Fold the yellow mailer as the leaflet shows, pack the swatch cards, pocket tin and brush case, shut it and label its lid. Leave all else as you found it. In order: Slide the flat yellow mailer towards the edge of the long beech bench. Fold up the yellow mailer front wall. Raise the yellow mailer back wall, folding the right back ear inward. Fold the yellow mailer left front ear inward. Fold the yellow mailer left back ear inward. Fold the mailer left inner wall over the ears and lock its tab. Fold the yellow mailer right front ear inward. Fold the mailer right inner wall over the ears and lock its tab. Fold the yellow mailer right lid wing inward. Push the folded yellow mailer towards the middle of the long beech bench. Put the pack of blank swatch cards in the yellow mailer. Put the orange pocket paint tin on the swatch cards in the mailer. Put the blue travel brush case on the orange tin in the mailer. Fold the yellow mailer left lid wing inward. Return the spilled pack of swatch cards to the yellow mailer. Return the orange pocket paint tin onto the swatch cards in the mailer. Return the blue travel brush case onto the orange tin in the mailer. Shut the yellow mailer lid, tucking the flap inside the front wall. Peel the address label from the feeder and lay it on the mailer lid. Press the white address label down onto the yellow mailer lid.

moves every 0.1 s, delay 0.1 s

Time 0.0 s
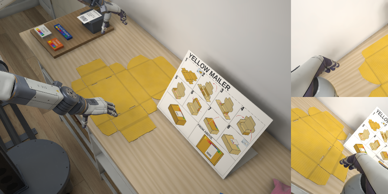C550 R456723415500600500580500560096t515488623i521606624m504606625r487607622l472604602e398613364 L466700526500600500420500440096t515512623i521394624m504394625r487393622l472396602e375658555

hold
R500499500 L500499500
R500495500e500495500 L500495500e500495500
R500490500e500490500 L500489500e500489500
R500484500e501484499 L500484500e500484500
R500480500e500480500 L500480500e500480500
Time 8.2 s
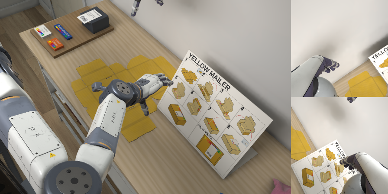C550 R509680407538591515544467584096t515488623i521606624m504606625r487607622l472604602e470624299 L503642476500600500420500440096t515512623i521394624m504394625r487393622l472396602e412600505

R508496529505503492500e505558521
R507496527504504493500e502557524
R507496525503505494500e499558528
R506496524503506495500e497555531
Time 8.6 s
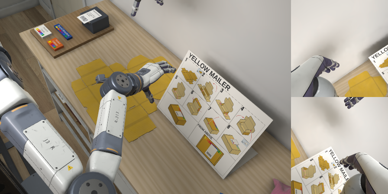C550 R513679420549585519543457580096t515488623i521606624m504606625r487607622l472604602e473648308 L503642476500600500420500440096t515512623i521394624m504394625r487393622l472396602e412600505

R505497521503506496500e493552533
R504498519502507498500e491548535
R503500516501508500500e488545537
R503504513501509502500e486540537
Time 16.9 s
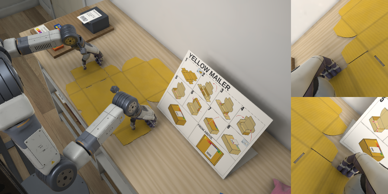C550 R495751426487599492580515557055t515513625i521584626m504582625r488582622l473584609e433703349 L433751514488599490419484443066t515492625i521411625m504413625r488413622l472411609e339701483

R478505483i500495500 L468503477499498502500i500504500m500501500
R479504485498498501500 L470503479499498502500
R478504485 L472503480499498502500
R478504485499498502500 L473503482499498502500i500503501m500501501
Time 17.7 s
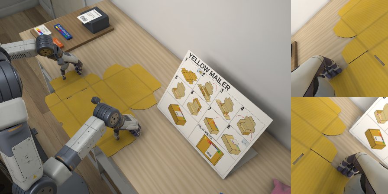C550 R480751415488599491577515562054t515513625i521582625m504581625r488582622l473584609e422701335 L411751498488599490423485438064t515492625i521414626m504413626r488413622l472411609e317699471

R485503490 L482502488499499502500
R491496495 L489495493i500503500
R497488501499498501500 L497487498499499500500
R494485511503490498500i500499500 L496484495500499490500i500500499m500499500
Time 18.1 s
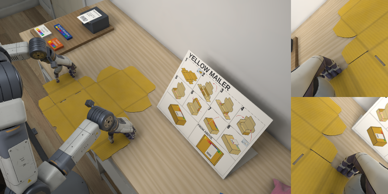C550 R475751412487599490576516563053t515513625i521580625m504581625r488582622l473584609e419700331 L405751494487599489424484437063t515492625i521415626m504415626r488413622l472411609e311697468

R484488518507481494500i500502500 L489487487502499479500i500498500
R476490520509476493500 L482488482503498473500
R473492520509474493500i500502500 L480488480503498472500
R474496522507474495500 L482489481503499472500
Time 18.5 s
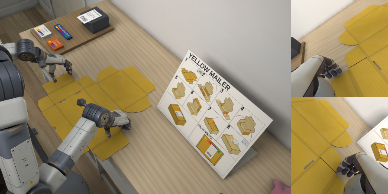C550 R470746418495600495561507579053t515513625i521580625m504581625r488582622l473584609e421698327 L403745490511599491423503436064t515492625i521414626m504414626r488413622l472411609e297690460

R475500525504473498500 L484491482503499472500
R476503527502472500500 L484492482502498471500
R475505527501472500500 L483493481502498471500
R474505526501472500500 L483493481503498471500
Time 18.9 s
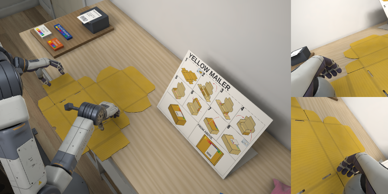C550 R459745428500600501527499596053t515513625i521581625m504581625r488582622l473584609e430695325 L397740483549587496432535435064t515492625i521414626m504414626r488413622l472411609e285678443

R474505525500473500500 L482493480503498472500
R480511521500478501500 L483495476503498472500
R486517516500484501500 L484498469502499473500
R492513508 L486505457501499481500e504502493
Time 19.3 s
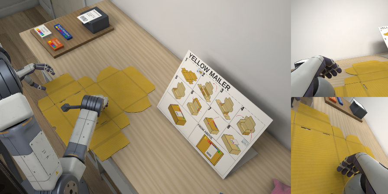C550 R449748438500600502490498600053t515513625i521581625m504581625r488582622l473584609e442696333 L391736474579562501453561436064t515492625i521414626m504414626r488413622l472411609e284673430

L488512447501500490500e500500499
L491519444e501502502
L495525447e506509505
R501500500500500500500 L503537459499500500500e516523513
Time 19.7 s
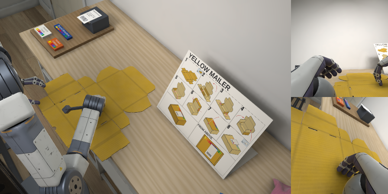C550 R447751440500600502484498599053t515513625i521581625m504581625r488582622l473584609e443696335 L386739455589546503466570437064t515492625i521414626m504414626r488413622l472411609e285674428

L508545473e525533518
L508533488e520525514
L504514496
hold
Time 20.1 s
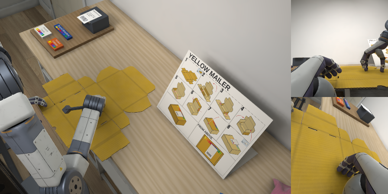C550 R447751440500600502483498599053t515513625i521581625m504581625r488582622l473584609e443696335 L388754442589546503467569436064t515492625i521414626m504414626r488413622l472411609e293684433

R499500500
hold
Le501498495
L500500501e503496484
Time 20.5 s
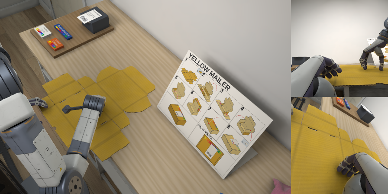C550 R447751440500600502484498599053t515513625i521581625m504581625r488582622l473584609e443697335 L388755442589546503466569436064t515492625i521414626m504414626r488413622l472411609e293684433

Le506495476
Le508495472
Le510495472
R501502500 L503501503e511498478
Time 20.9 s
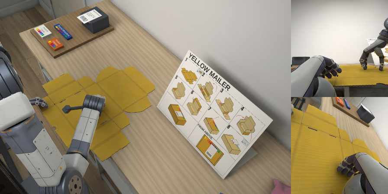C550 R447751440500600502484498599053t515513625i521581625m504581625r488582622l473584609e443696335 L388755442589546503466569436064t515492625i521414626m504414626r488413622l472411609e296682425

R501506501 L513502511e511504491
R502509500498500500500 L519499517500501501500
R503512498496500500500 L517490515498501502500
R504514497496499499500 L512482511495502503500
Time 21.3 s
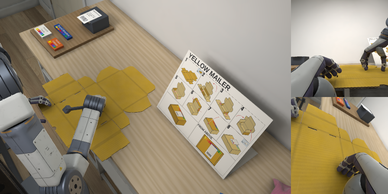C550 R447752440500600501484499599055t515512624i521581625m504581625r488582622l473584609e443697336 L392755446589546502465569436064t515492625i521414626m504414626r488413622l472411609e300683420

R504514496 L509478507492504506500
Ri500502501 L512477508490507509500
Rt498503500 L519477511489511513500
Rt497503500m499501501 L527478513489513516500
